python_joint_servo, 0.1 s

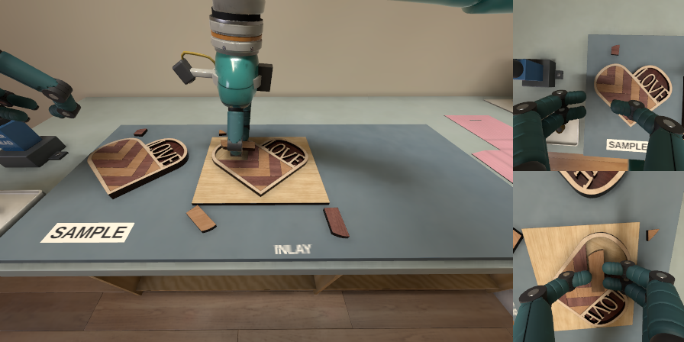R joints 75 22 -64 86 67 -89 74, 448 34 50, 4 7 -100, 100 0 4, 13, tips 0 -17 130, 12 13 131, -12 13 131. L joints 71 85 -72 128 -113 69 -25, 425 307 119, 34 5 -94, 0 -100 -6, 30, tips 0 24 130, 12 -23 130, -12 -23 130. Torso joints 482. Base. Head 0 45. Camera 190 0 239, 71 0 -71, 0 -100 0
right.servo_j([1.305, 0.386, -1.114, 1.496, 1.175, -1.559, 1.290])
right.gripper.move(0.013)
right.move_thumb(0.000, -0.017, 0.130)
right.move_index(0.012, 0.013, 0.131)
right.move_middle(-0.012, 0.013, 0.131)
left.servo_j([1.239, 1.492, -1.252, 2.232, -1.976, 1.209, -0.442])
left.gripper.move(0.030)
left.move_thumb(0.000, 0.024, 0.130)
left.move_index(0.012, -0.023, 0.130)
left.move_middle(-0.012, -0.023, 0.130)
torso.move(0.482)
base.move(0.000, 0.000, 0.000)
head.move(0.000, 0.787)

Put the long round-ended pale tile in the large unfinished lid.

right.servo_j([1.307, 0.327, -1.119, 1.417, 1.181, -1.560, 1.306])
right.gripper.move(0.000)
right.move_thumb(0.000, -0.013, 0.128)
right.move_index(0.012, 0.010, 0.130)
right.move_middle(-0.012, 0.009, 0.130)
head.move(0.001, 0.785)
